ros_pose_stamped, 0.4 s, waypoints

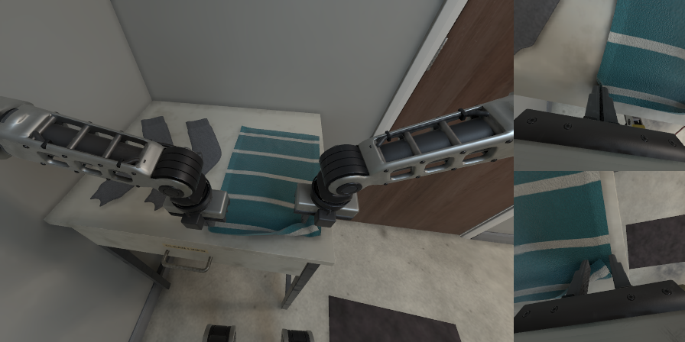R 356 -117 152, 14 -1 -99, -10 -100 0, 33. L 339 126 152, 14 -2 -99, -9 -100 0, 2. Base. Head 3 49. Camera 118 4 587, 66 3 -75, 5 -100 0
right_pose: {position: {x: 0.3563, y: -0.1174, z: 0.1520}, orientation: {x: 0.996, y: -0.048, z: 0.070, w: 0.003}}
right_gripper: {position: 0.0333}
left_pose: {position: {x: 0.3390, y: 0.1263, z: 0.1522}, orientation: {x: 0.996, y: -0.046, z: 0.071, w: 0.004}}
left_gripper: {position: 0.0025}
base: {forward: 0.0000, left: 0.0000, turn_left: 0.000}
head: {pan: 0.051, tilt: 0.851}

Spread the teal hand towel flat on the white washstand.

right_pose: {position: {x: 0.3259, y: -0.1134, z: 0.1596}, orientation: {x: 0.996, y: -0.049, z: 0.070, w: 0.005}}
right_gripper: {position: 0.0396}
left_pose: {position: {x: 0.3350, y: 0.1264, z: 0.1596}, orientation: {x: 0.996, y: -0.047, z: 0.072, w: 0.003}}
left_gripper: {position: 0.0395}
